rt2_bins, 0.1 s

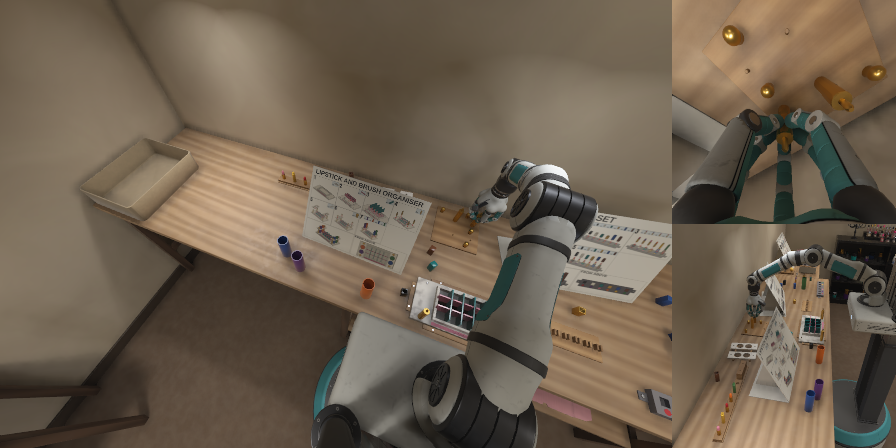R 750 -117 869, 0 0 -100, 100 -7 0, 15, tips 0 -14 146, 14 -5 147, 10 13 146, -9 14 147, -14 -5 147. Base. Camera 10 212 1676, 52 20 -83, 36 -93 0

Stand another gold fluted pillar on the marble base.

0 128 128 129 128 128 128 254 128 130 126 125 129 125 126 126 125 130 126 125 131 129 125 128 128 128
